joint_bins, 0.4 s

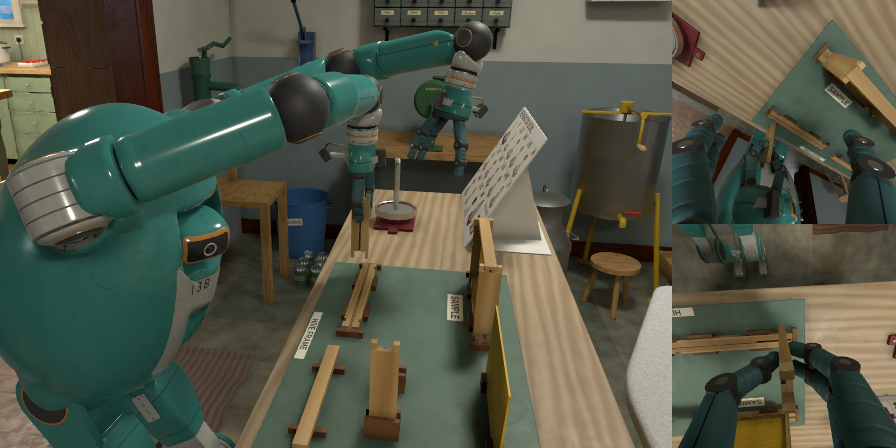R joints 133 6 -85 66 115 -81 -5, 380 220 142, -1 4 -100, 0 100 4, 4, tips 0 -11 145, 12 11 146, -12 11 146. L joints 117 68 -78 69 -62 109 -22, 521 276 240, -22 -14 -96, 58 -81 -1, 126, tips 0 75 145, 12 -74 147, -12 -74 147. Torso joints 440. Base. Camera 537 -867 534, -17 92 -35, 98 19 0

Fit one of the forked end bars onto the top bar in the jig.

127 128 128 127 127 128 127 0 128 128 128 128 128 128 128 128 128 128 128 128 128 128 128 128 255 128 128 128 128 128 128 128 128 128 128 128 128 128
